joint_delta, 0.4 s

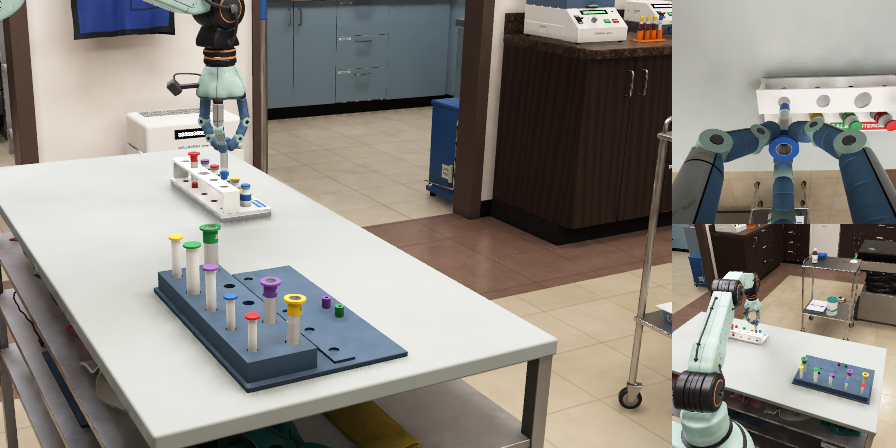R joints -15 52 53 -2 68 -42, 641 172 143, 3 -1 -100, 53 85 1, 9, tips 0 -12 145, 11 7 145, -11 5 146. Torso joints 302. Base. Camera 1 -1417 540, 46 83 -31, 88 -48 2

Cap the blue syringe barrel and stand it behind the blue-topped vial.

R498519531489446508491t500515492i484490489m517491490
